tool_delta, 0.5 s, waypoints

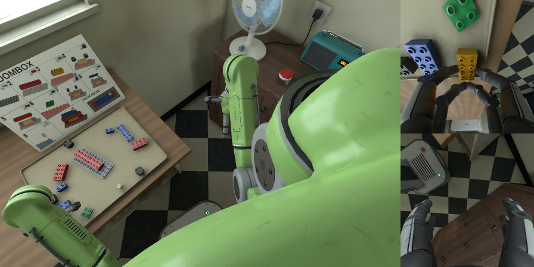R 102 621 390, -3 100 2, -10 -2 99, 126, tips 18 -74 147, 18 74 147, -18 74 147, -18 -74 147. L -479 703 -8, -30 92 -24, 61 -1 -79, 25, tips 18 19 146, 18 -22 146, -18 -5 146, -18 5 146. Base. Camera 1538, 0 89 46, 100 0 0

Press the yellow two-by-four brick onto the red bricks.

R500500500 L527448452512499529485t500475487i500537480m500537474r500465475 B500500500
